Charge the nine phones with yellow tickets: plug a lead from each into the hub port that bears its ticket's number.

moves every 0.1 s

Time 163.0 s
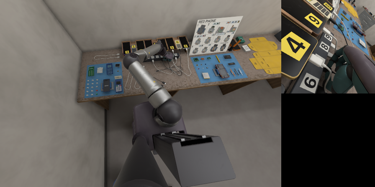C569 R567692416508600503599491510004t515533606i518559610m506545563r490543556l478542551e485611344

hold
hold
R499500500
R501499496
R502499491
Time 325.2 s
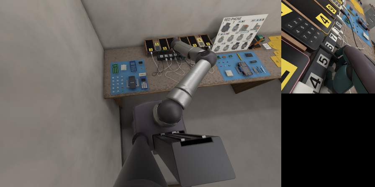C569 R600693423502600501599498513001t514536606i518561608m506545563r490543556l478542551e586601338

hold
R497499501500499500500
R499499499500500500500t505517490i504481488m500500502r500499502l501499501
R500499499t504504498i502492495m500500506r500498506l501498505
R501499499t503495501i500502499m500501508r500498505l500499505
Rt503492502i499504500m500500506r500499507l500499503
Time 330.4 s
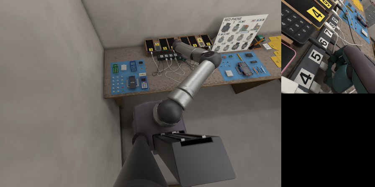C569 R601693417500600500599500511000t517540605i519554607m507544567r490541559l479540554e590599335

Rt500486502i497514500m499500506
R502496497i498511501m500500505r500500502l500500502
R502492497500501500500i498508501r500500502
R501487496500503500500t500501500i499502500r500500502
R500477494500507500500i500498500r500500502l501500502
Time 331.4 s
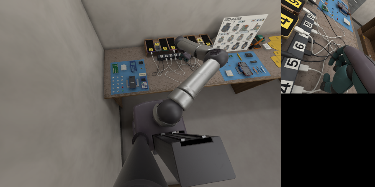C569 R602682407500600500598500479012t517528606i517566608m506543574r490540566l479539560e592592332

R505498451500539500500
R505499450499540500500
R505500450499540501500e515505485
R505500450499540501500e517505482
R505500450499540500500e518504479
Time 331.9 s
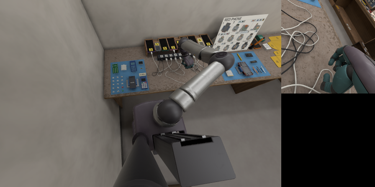C569 R604682387500600501573500431012t517528606i517566608m506543574r490540566l479539560e597592326

R505500450499540500500e519504477
R505499450500540500500
R506499451500540500500
R506500450500540500500
R505502451499538501500
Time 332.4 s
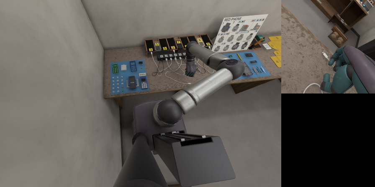C569 R606682368500600501525500403012t517528606i517566608m507543574r490540566l479539560e605593315

R504509455499531501500
R503517461500522501500
R502520470500513500500
R501519479
R501513487
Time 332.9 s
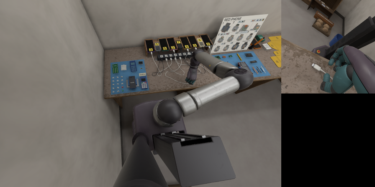C569 R608688353500600500494500400012t517528606i517566608m506543574r490540566l479539560e611595304

hold
hold
hold
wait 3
R498499499
hold
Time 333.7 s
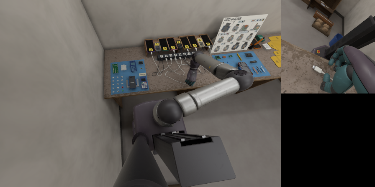C569 R608690352500600500494500400012t517528606i517566608m506543574r490540566l479539560e612596304

hold
hold
R504505499
R508511499
R509516499
R507516499e502515500
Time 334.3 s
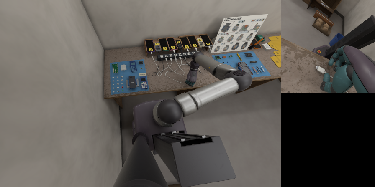C569 R610693352500600500494500400012t517528606i517566608m506543574r490540566l479539560e612598304

R503514499e501512501
R501510499e501511501
R499509499e500508502
R499508499e500507502
Re500504501
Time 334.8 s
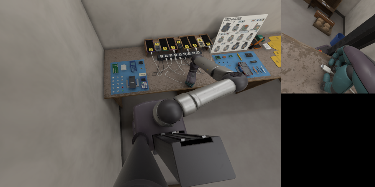C569 R611698352500600500494500400012t517528606i517566607m506543574r490540566l479539560e612602305

hold
hold
Rt500504500i500496501
hold
Ri500496501
Rt500502500i500496501
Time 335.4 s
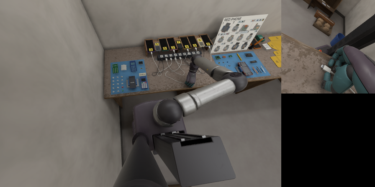C569 R611698352500600500494500400007t517531606i518563607m507543574r490540566l479539560e612602305

Rt500502500i500496501
Rt500502500i500496500
Rt500503500i500496500
Rt500503500i500496501
Rt501499500i500499500
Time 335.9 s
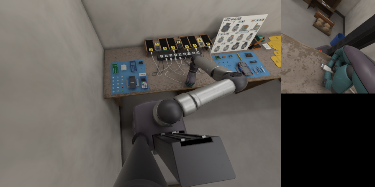C569 R611698352500600500494500400002t517534606i518559607m507543574r490540566l479539560e612602305

Rt501503498i501497498m500500498r500500498l500500499
Rt501506496i501494496m500500497r500500497l500500497
Rt501508496i501493497m500500497r500500497
Ri501492498m500500497r500500497l501500497
Rm500500497r500500497
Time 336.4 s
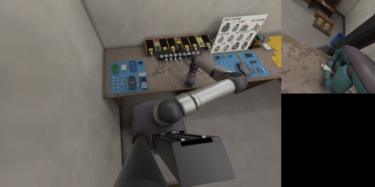C569 R611698352500600500494500400001t518535605i518558606m507544571r490540562l479539556e612602305

Rt501508496m500500497r500500497l501501498
Rt501509496i502492496m500500497r500500497l500500498
hold
Rm500500497r500501497l500500498
hold
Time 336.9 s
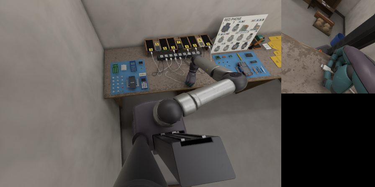C569 R611698352500600500494500400001t518535606i520558607m507544566r490540558l479540553e612602305

R500499499m500500497l500501498
R500494499
R499484502500497500500m500501498r499501499l500501499
R498472506500491500500
R497463514500482500500
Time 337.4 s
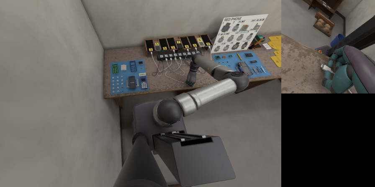C569 R611694352500600500497500400002t518535606i520558607m507544563r490542556l478541551e612599304

R495460521500472500500
R490462529500465500500
R484467534500461500500
R476474539500459500500
R469480542500459500500
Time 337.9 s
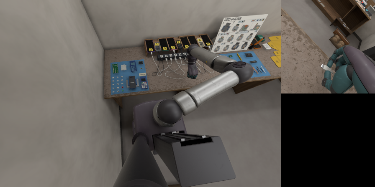C569 R607680364500600500542500409002t518535606i520558607m507545563r490542556l478541551e606589311

R464484544500459500500
R462486545500459500500e479491527
R459488546500460500500e478493527
R456490548501460500500e477496528
R452493549501461500500e475498529
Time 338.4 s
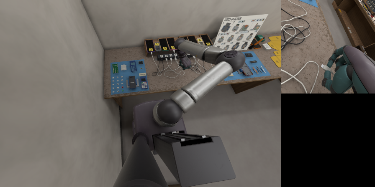C569 R592675383499600499584500446002t518535606i520558607m507545563r490542556l478541551e598585323

R449497549501463500500e473500530
R448500549501465500500e472503530
R448501550501466500500e471506530
R452503551501469500500e470510530
R457505554500474500500e468515531
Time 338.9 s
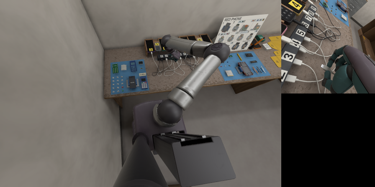C569 R572675403500600500600500493002t518535606i520558607m507545563r490542556l478541551e587586335

R466507552501481500500e469518529
R475509548502487500500e471520526
R484508539503493500500
R490506529504497500500
R495504518
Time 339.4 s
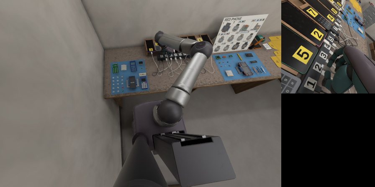C569 R562678422500600501599500512002t518535606i520558607m507545563r490542556l478541551e576593344

R498502509
hold
R500499501501500500500
hold
R500499499
hold
R500499500499500499500
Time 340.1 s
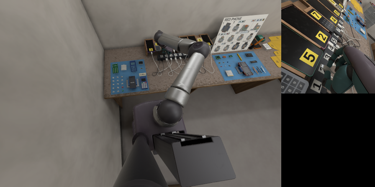C569 R561678425500600503599500512002t518535606i520558607m507545563r490542556l478541551e574594345

R500500501497501498500
R499500503496502496500
R499500503495503496500
R499500503
R499500503
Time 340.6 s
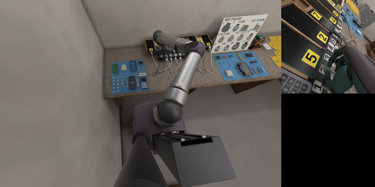C569 R561679426503600498599497510002t518535606i520558607m507545563r490542556l478541551e570595348

R500499503
R500499502
R500499502
hold
R499499502500500499500
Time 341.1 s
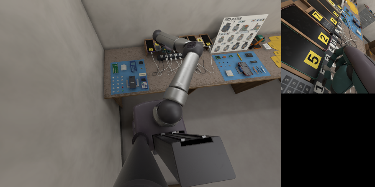C569 R561679427504600497599496509002t518535606i520558607m507545563r490542556l478541551e569596349

R499499502
R499499503500500498500
R499499503
hold
hold
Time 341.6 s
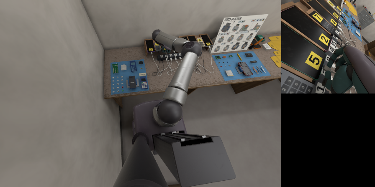C569 R561679428506600497599495509001t517535606i520558607m507545563r490542556l478541551e567597350

hold
R499500502501500499500t504510496i501490495r500501500
R498500503501500498500t504512494i502488493
R498499504501499497500i502487493
R497499505t503513494i499486492r500501499l500501500
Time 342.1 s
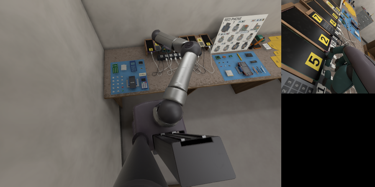C569 R562679428508600497599492508001t518535606i526557608m507545563r490543556l478541551e566597350

R495499508t501514492i494489493
R496499507500499499500
R498499503i503486491
hold
hold
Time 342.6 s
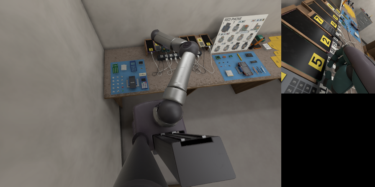C569 R561679430509600498599491509001t515536606i518559608m507545563r490543556l478542551e564598351

hold
R499499500t502507497i502492496
Rt500500501i500499500
Rt500498500i500502500
R500499499t500495501i499505500
hold
Rt500498500m500500501r500500501
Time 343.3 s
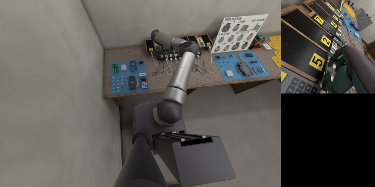C569 R561679430509600498599491509008t515531607i518563609m507545563r490543556l478542551e564598351

R501500493501499503500t501500499m500499505r500499502l500500503
R502500487501498505500t502500499i500500499m500499506r500498506l501498505
R503501482501498507500m500500506r500499503l501497506
R503500481501498507500m500500506r500499506
R502500486501498506500m500500505r500499505l500500502
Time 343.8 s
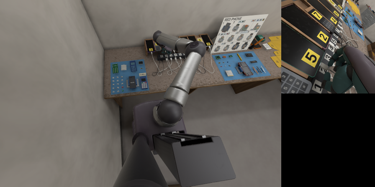C569 R561679425502600500599498512007t517531606i518563608m507544572r490541563l478539558e571595347

Rr500498503l500500502
Rr500500502
Rt501505500i501495500r500500501
hold
Ri500495500
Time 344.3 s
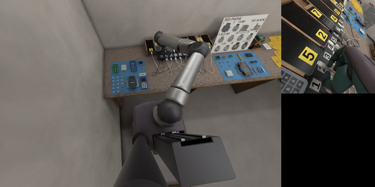C569 R561679424500600500599500513001t518535606i519559608m507544573r490540566l478539559e574594346

Ri500495500
Ri501495500
Rt500501500i501495500m499500501
Rt500502500i501495499
Rt499503500i500495499
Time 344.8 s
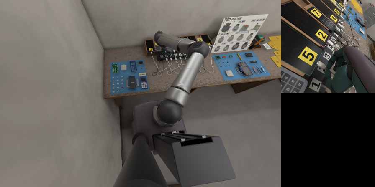C569 R561679424500600500599500513000t518537606i519553608m506543574r490540566l478539559e574594346

Rt499504500i500495499
R499499501t500504500i501495498
R499499503t500505500i500499499
R498499505t500503498i501496497
R498499506t501507495i502491494m500500498r500500498l501500499
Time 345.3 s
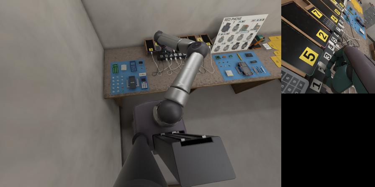C569 R561679425500600500599500513000t517539607i519553609m506543574r490540566l478539559e573594346

R497498506t502512492i503487491m500500497r500500497l501500497
R498498507t502513492i503486491m500500497r500500497
Ri503487491m500500497r500500497l501500497
Rm500500497r500500497
Rm500500497r500500497l500501498
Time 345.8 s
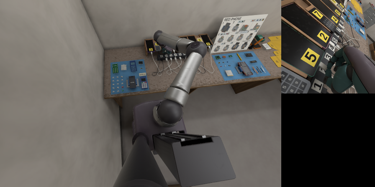C568 R561679426500600500599500512000t517540606i519551608m506544570r490540561l479539555e572595348

Rm500500497r500500497l500500498
Rm500500497l500500498
Rm500500497r500501498l500501498
R498499502t502510493i502490492m500500499l500501499
R499499499t502503497i501498497m500500502r500500502l500500502
